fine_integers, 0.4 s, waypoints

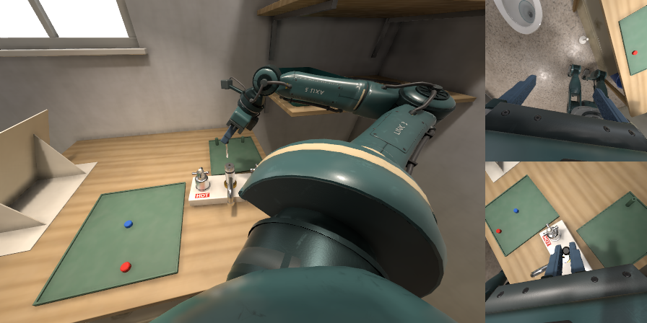R 341 -445 1048, 53 15 -83, 28 -96 1, 14. L 307 281 1163, 0 0 -100, 0 -100 0, 110. Base. Head -61 38. Camera 72 -75 1305, 39 -69 -61, -87 -49 0
34113,-44542,104792,-29096,-4220,-8816,1440,30685,28101,116254,31415,-6,-8,11000,0,0,0,-10560,6607

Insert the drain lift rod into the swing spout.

32451,-42918,104272,-28630,-5342,-8609,0,30695,28097,116256,31413,-5,-1,11000,4,4,0,-10554,6606
